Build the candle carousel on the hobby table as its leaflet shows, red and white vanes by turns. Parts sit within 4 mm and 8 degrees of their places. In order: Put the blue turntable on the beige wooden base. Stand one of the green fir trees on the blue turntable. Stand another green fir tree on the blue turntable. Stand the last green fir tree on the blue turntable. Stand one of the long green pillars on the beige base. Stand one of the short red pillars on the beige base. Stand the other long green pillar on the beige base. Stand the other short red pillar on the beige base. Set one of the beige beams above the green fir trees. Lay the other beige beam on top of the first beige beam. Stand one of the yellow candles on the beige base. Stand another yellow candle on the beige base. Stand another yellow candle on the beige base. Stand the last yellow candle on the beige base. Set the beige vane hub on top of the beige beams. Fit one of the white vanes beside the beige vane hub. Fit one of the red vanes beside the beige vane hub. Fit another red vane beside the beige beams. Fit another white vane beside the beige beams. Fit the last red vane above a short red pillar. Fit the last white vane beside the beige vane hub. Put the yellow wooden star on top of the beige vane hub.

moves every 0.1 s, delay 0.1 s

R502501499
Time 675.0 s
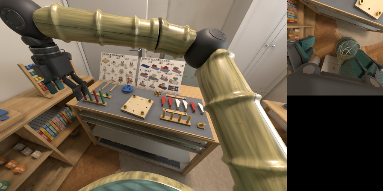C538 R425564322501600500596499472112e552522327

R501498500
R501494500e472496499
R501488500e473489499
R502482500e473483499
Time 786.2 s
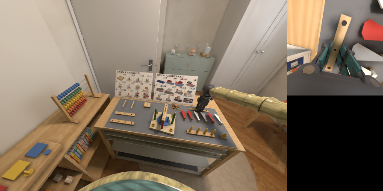C538 R630673410500600500483500401023e652578297

R495478498
R484467493500501500500
R472463488
R463463486500501500500
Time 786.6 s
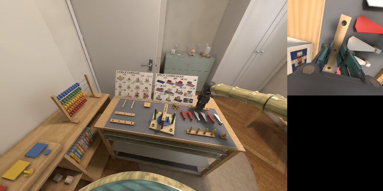C538 R625663408500600501482501402023e653573295

R458467484499502500500
R454471483499502500500e499484498
R453472482499502500500
R453474482499502501500
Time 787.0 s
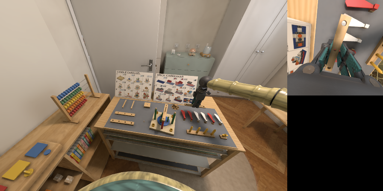C538 R607649401501600500480501402023e654564293

R452474482499503501500
R451475482
R451475481499502500500
R452475481499503500500
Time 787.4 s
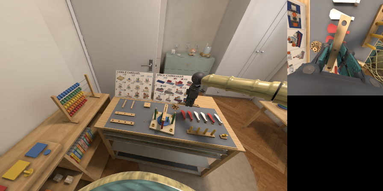C538 R587638393501600500476500403023e652556293

R452475482500503500500e490485507
R452474482500502501500
R453475481499502501500
R452476481499502500500
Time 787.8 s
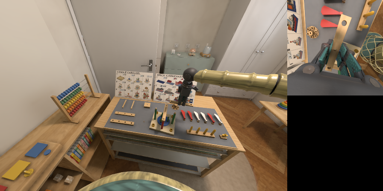C538 R567627384501600500473500404023e647549296

R451478482499502500500
R453482483
R458488484500501501500
R466498486500501501500
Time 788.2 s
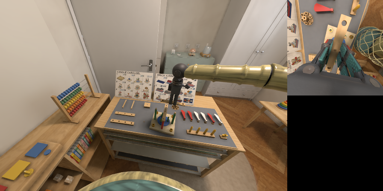C538 R547618377501600500470500405023e639541301

R475506490e489502511
R486511495e494506508
R494511498e497506505
R499507499
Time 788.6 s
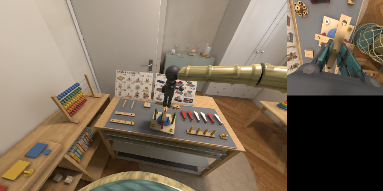C538 R537621373501600499470500405023e635540305

hold
hold
hold
R500502501
R500503501500501500500
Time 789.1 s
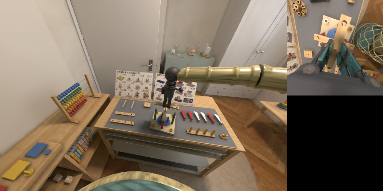C538 R537622373500600500470500405023e635541306

R500504500
R500504500
R500505500
R499507500
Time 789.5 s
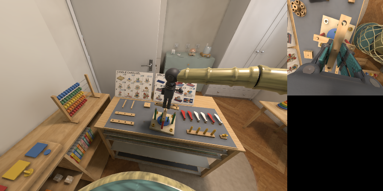C538 R537624373500600499469500405023e635542306

R499510500
R500512500
R500513500
R500513499
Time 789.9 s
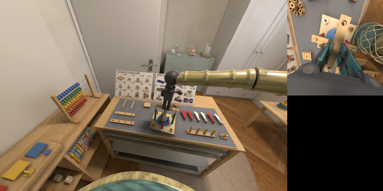C538 R537629373500600499469500405023e634544307

R499510500
R499507500
R500507500
R500508500
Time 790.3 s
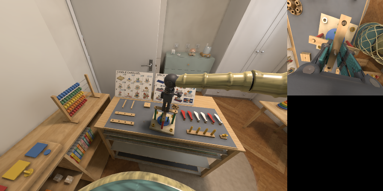C538 R537633373500600499469500405023e634546308

R500509500
R500509500
hold
hold
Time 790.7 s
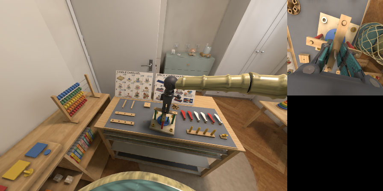C538 R537637373500600499469500405023e634548309

hold
hold
R500501500500500500510
R500501500500500500509
hold
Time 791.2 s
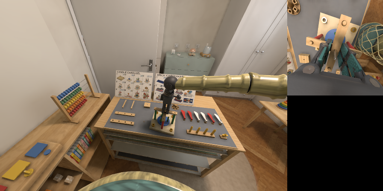C538 R537637373500600500469500405033e634548309

hold
R499496500
R499487500
R501476499500497500500
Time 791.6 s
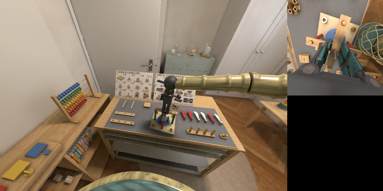C538 R537636373500600499469500405033e634547308

R505467497500491499500e506488490
R513466493501485499500e513491484
R522473489500480500500
R532483484500473500500
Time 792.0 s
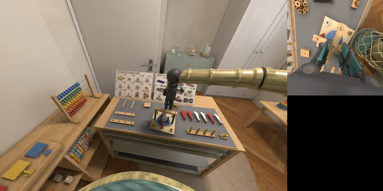C538 R541623371501600501485501401033e637543304

R539494481500466500500
R542503479499462500507
R541508480499460499500
R540512481500459499500
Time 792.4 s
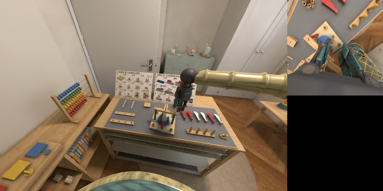C538 R558621363500600500536500407039e650546290

R538515482500459499500e528522467
R538520482499460500500
R536526482499461500500
R531530485500465499500
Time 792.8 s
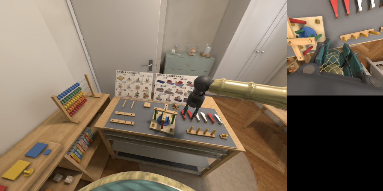C538 R575628355499600500583501444040e663555276

R523533488500471499500
R515532493500479499500
R508529497500487499500
R503523499500493500500
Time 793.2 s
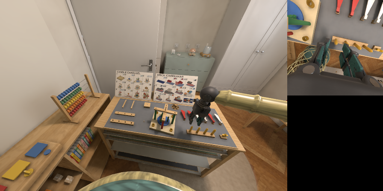C538 R584642351500600500598500479040e669562267

R500515499500497500500e501510501
R499508499
R499503500
hold
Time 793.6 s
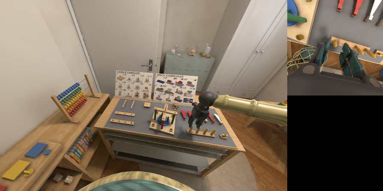C538 R585648350500600500599500484040e669566267

hold
hold
R500507500500500500487
R500514501
R500518501
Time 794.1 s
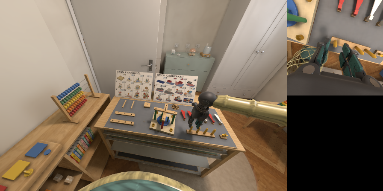C538 R585649350500600500599500484033e669567267

R500519500
R500517500
R499514500
R499510500
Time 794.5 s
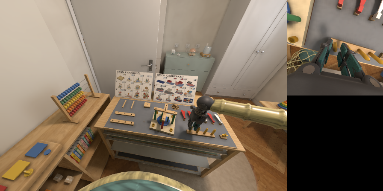C538 R585657350500600500599500484027e669570269

R500506500
hold
hold
R499499500499500500481
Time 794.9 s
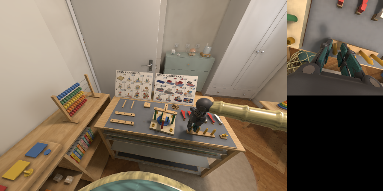C538 R585660351500600500599500484027e669571269

hold
hold
hold
R500499500
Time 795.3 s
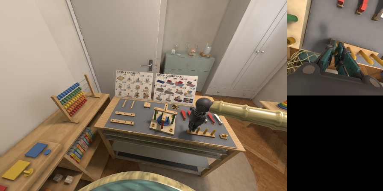C538 R585660351500600499599500484009e669571270

R500493500
R499485500
R498473501e500493498
R495463504
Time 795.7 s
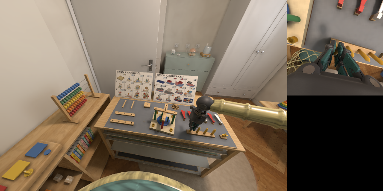C538 R585656351500600500599500484009e669569269

R489457512
R483456520
R477461526
R472467531
